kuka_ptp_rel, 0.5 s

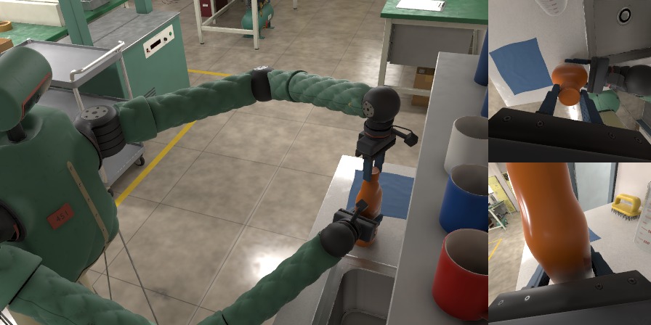R joints 49 -7 -44 76 -117 49 -32, 858 392 91, 23 92 -32, 97 -24 2, 61. L joints 91 51 -75 88 -91 105 13, 857 388 247, 1 0 -100, -41 -91 0, 38. Torso joints 650. Camera 955 -584 1006, -35 72 -60, 92 39 -7

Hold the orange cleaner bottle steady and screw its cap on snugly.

R: GRIP(50.9)
L: PTP_REL {A1 -0.30, A2 -0.16, A3 0.41, A4 -0.16, A5 -0.36, A6 0.33, A7 -40.74}
L: GRIP(0.5)
